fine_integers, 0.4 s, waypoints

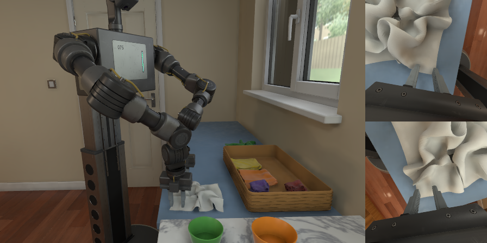R 471 -176 821, -4 10 -99, 94 35 0, 32. L 402 -22 820, 3 -9 -100, -94 -34 0, 32. Base. Camera 868 -801 1299, -49 84 -22, 87 50 -2
47104,-17597,82079,-17416,-25055,-859,3185,40241,-2211,82017,25231,-17716,1259,3234,0,0,0

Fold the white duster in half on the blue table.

47119,-17598,81490,-17431,-25063,-878,3185,40208,-2209,81518,25201,-17741,1273,3234,-5,0,-1
